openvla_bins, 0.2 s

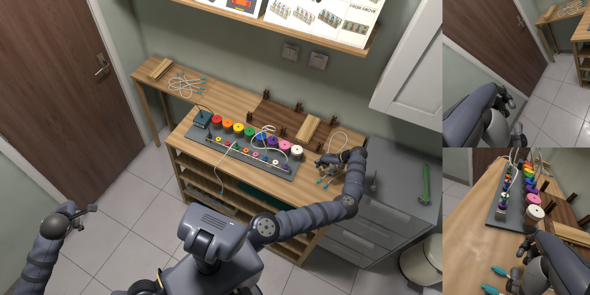R 510 125 1462, -8 74 67, -69 -53 50, 10, tips 18 29 106, 17 65 108, 6 43 74, -10 40 66, -21 39 59. L -501 256 1032, 2 58 81, 50 70 -51, 15, tips 17 -26 106, 17 -68 108, 7 -44 74, -10 -41 66, -21 -39 60. Base. Camera 2204, -3 -58 -81

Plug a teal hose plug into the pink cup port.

133 135 139 128 128 128 27 128 128 128 128 128 128 128 128 128 128 128 128 128 128 128 128 128 128 128 128 128 40 128 128 128 128 128 128 128 128 128 128 128 128 128 128 128 128 128 128
